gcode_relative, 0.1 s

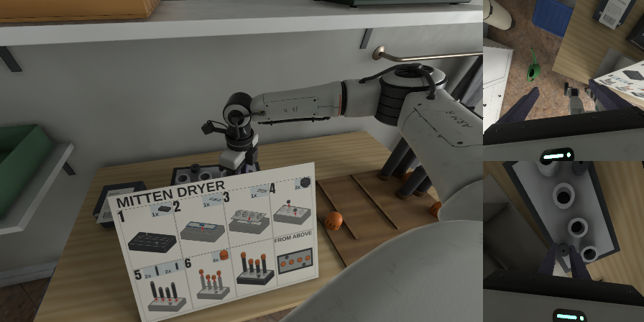R 488 -256 94, 0 0 -100, 49 -87 0, 30. L 381 259 275, 0 0 -100, 20 -98 0, 128. Base. Head -32 42. Camera 141 -45 569, 63 -39 -67, -53 -85 0

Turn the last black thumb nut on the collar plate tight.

T1 G91 G1 X0.0 Y0.0 Z0.0 A-0.1 B-0.1 C-0.8 S1.1
